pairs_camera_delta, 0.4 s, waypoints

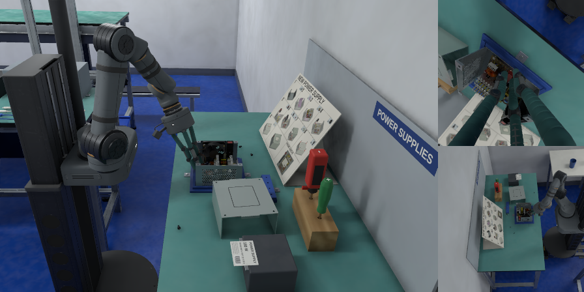R -74 64 1227, 38 89 25, -90 29 33, 16. Base. Camera 688, 3 -88 -48

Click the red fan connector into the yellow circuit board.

position x=+0 y=+0 z=-2 rotation rx=+5.2 ry=-4.4 rz=-2.0 grip=-2 | base forward=+0 left=+0 turn_left=+0.0
